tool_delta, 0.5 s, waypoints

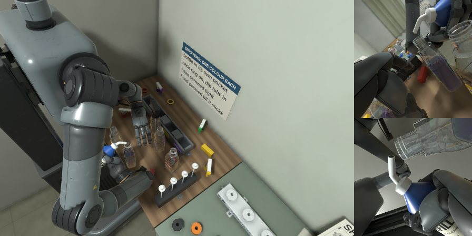R -248 710 407, -60 -80 7, -40 38 83, 14, tips 16 28 121, 25 65 122, 6 53 122, -14 59 119. L -107 797 535, 12 94 -32, -33 34 88, 96, tips 17 13 122, 29 -106 123, 6 -107 125, -18 -107 121. Base. Camera 907, 7 77 64, 100 -9 0

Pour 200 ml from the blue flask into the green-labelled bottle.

R512491519500500500486t501518496i501493499m500495498r499498500 L500500500t500500500i500500500m500500500r500500500 B500500500
